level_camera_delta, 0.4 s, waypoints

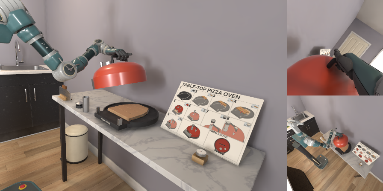R -114 97 1063, 52 81 -26, 70 -58 -41, 0, tips 54 100 78, 22 51 81, 5 53 82, -12 49 79, -29 47 76. Base. Camera 1284, 2 26 96, 100 -9 0

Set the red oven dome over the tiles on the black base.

R498496500500500502500t500500500i500501499m500500500r500501500l500501499 B460404525
